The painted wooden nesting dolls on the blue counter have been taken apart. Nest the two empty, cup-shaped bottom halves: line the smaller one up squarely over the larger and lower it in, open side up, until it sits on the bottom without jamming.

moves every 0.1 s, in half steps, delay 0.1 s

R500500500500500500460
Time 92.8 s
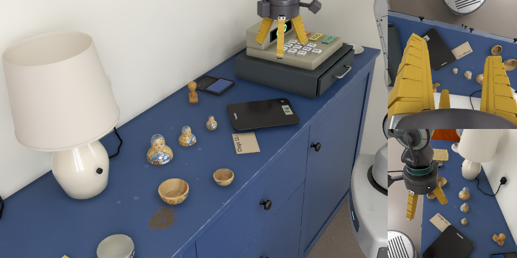C533 R550615525500600500478500402101e592554475

R496504496500500500460
R488510489500500500460
R476522476
R463532464500500500460
R450542450500500500460
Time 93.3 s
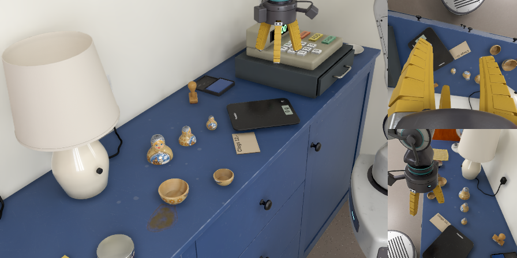C533 R546618522500600500478500402084e591553474

R443552441500500500460
R438556437500500500460
R437558436500500500460
R437558436500500500460
R437556436500500500460
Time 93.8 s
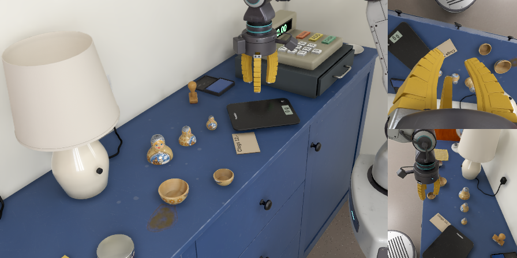C533 R531632505500600500478500402041e585554470

R437558436500500500463
R438560437
R439562440
R442566442
R446570446
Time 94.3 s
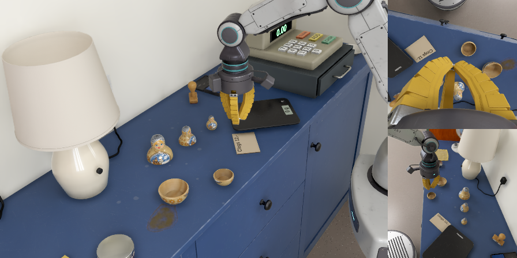C533 R514648488501600500478500402002e572559467

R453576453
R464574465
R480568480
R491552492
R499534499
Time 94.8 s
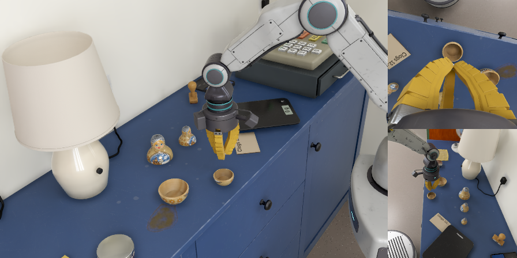C533 R505668478501600500478500402001e558568465

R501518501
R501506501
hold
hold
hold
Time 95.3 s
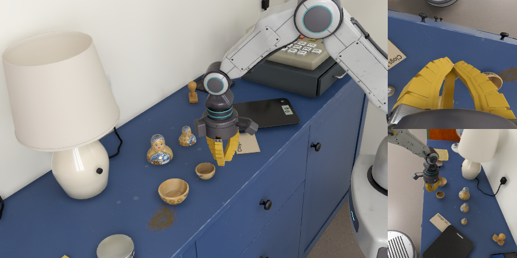C533 R505671478500600500478500402001e556570465

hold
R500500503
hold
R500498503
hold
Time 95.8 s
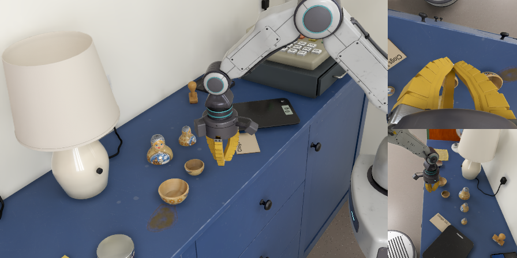C533 R505671478500600500478500402001e556570465

hold
hold
R495498506
R485494511
R471488520
R458486529
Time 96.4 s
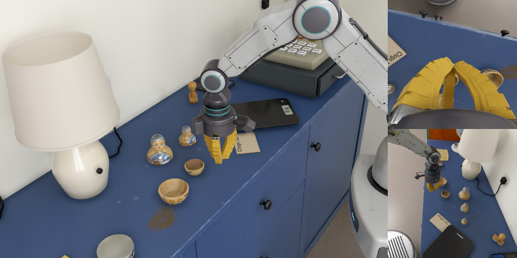C533 R502670480500600500478500402001e555571466

R447492538
R441500542
R447508538
R458512529
R471510520
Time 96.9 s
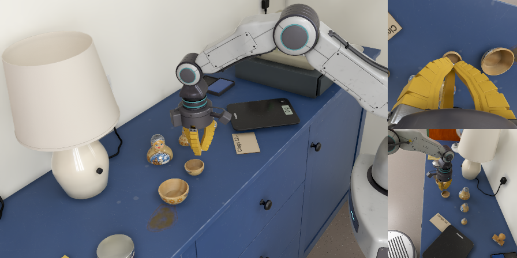C533 R488669489501600500478500402001e547581471

R482506514
R493504507
hold
hold
hold
R500508500
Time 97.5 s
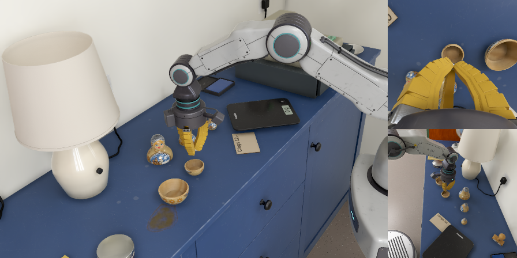C533 R485671491500600500478500402001e544586473

R500520500
R501536499
R503546500
R503544500
R501532501
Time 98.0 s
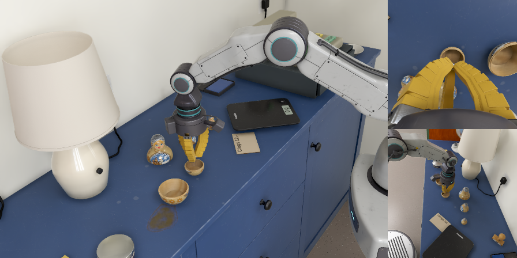C533 R485678491501600500478500402001e542589473

R500524500
R500516500500500500514
R501508501
hold
R501500501
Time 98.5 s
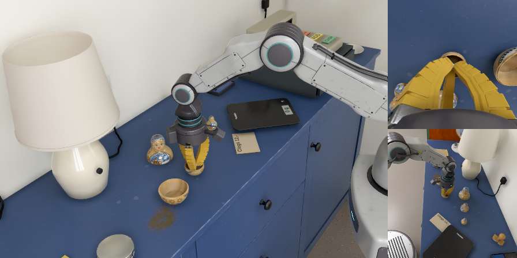C533 R485684491501600500478500402001e541591474

hold
hold
hold
hold
hold
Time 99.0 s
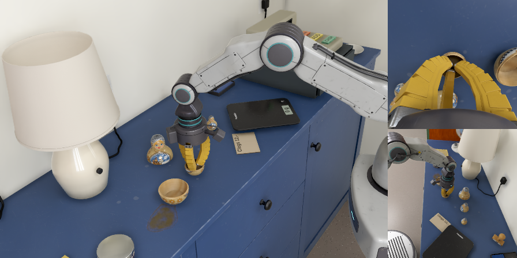C533 R485684491501600500478500402009e541591474

hold
R500492500
R500484500
R501468501
R500454500
R494440489
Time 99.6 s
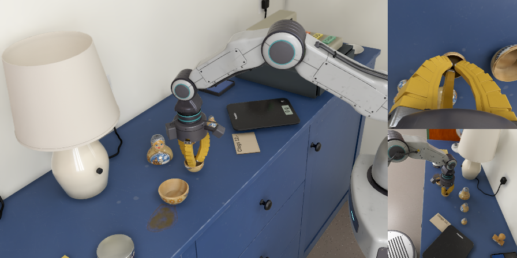C533 R485679491500600500478500402009e542590473

R487438472
R474454448
R462478426500500500500
R459494417
R460500422
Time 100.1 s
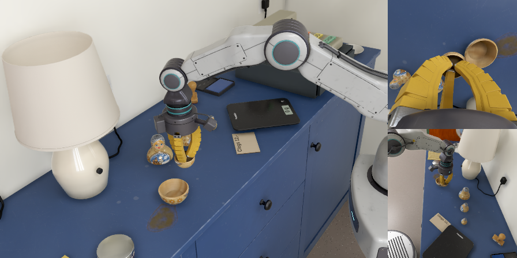C533 R478668478500600500478500402009e541587467

R467506435
R475512450
R486516474
R495516490
hold
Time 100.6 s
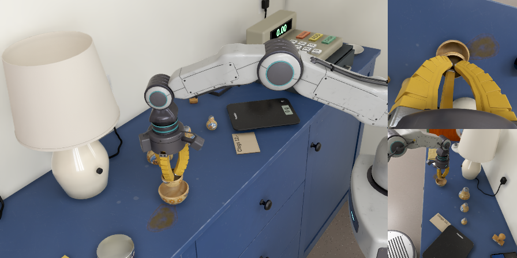C533 R472671465501600500478500402009e536594459

R500502500
hold
hold
R502508504
R502518504
R502532504
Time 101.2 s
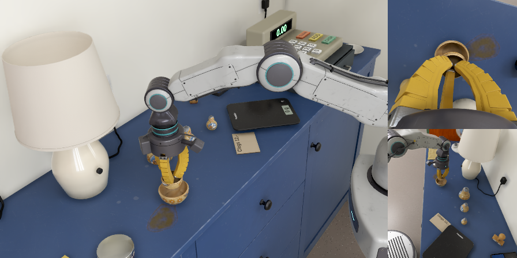C533 R471672465500600500478500402009e536595459

R503540503
R503538503
R501528501
R501520501
R501514501
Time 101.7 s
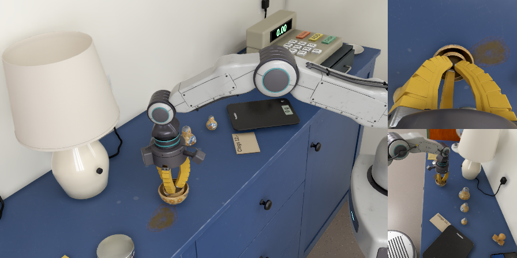C533 R472681465500600500478500402009e534598459

hold
hold
R501502501500500500494
R501502501500500500494
R501502501500500500494
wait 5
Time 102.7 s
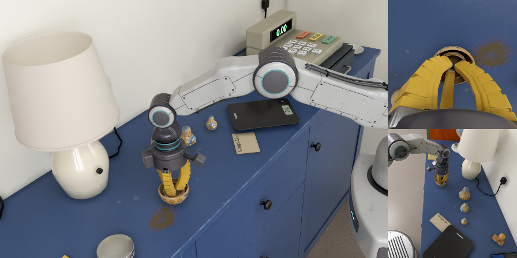C533 R472683465500600500478500402009e534599459

R501502501500500500495
hold
R501500501500500500495
R501498501
R501492501
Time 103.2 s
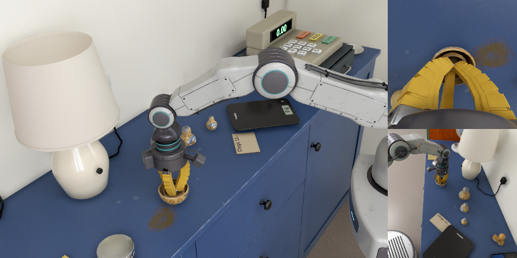C533 R472683465500600500478500402001e534599459

R500482503
R501466501500500500540
R501446501500500500540
R503430500500500500540
R504422501500500500540
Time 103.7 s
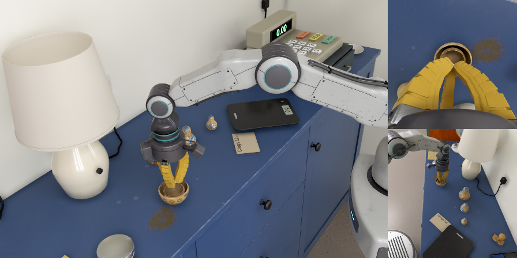C533 R472674465500600500478500402001e535596459

R508426500500500500540
R511432499500500500540
R513438501500500500540
R513446501500500500540
R513454501500500500540
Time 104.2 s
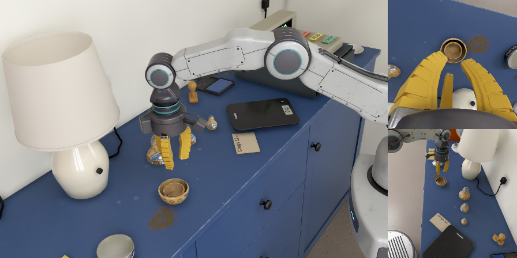C533 R474656465500600500478500402036e539588458

R510460501500500500540
R510466501500500500540
R507474501500500500540
R507482501500500500534
R504488501
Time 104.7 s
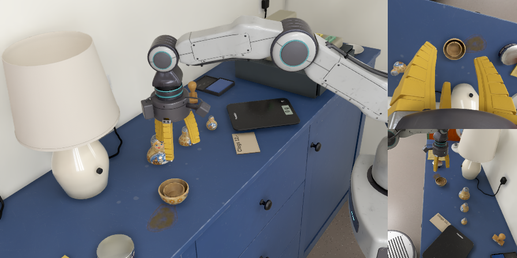C533 R476647464500600500478500402079e542584458

R504492501
R501496501
hold
hold
hold
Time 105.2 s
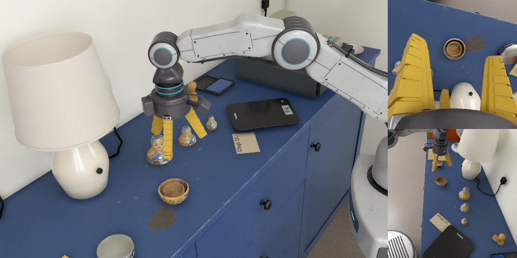C533 R477645464499600500478500402101e543583458

hold
hold
hold
hold
hold
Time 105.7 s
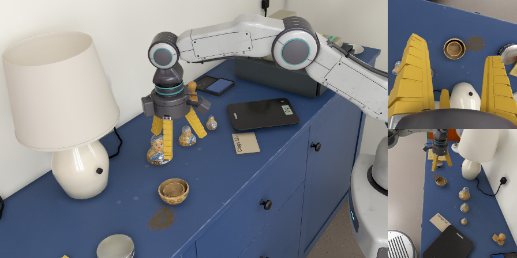C533 R477645464500600500478500402101e543583458

done
